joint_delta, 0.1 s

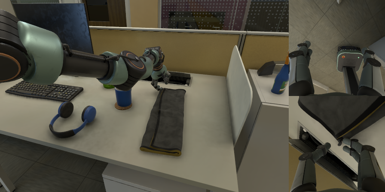R joints 26 57 40 40 -59 -129, 458 -819 792, 25 -39 -89, 2 92 -40, 32, tips 0 -25 145, 12 24 146, -12 24 146. L joints 25 0 81 0 -106 90, 544 237 738, 0 0 -100, 0 -100 0, 126, tips 0 75 145, 12 -74 147, -12 -74 147. Torso joints 643. Camera -318 -329 1272, 77 -37 -52, -45 -89 -3

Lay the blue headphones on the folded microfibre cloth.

R491506515506492508499t500501500i500500500m500499500
